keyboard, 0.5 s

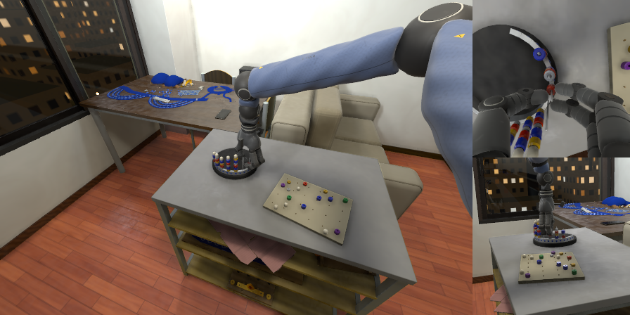R 50 562 669, 1 100 1, 64 0 -77, 6, tips 0 -16 159, 15 15 161, -15 9 159. Base. Camera 624, 0 62 79, 100 0 0

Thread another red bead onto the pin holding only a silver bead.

> f4 s1 x6 index 0 1 1
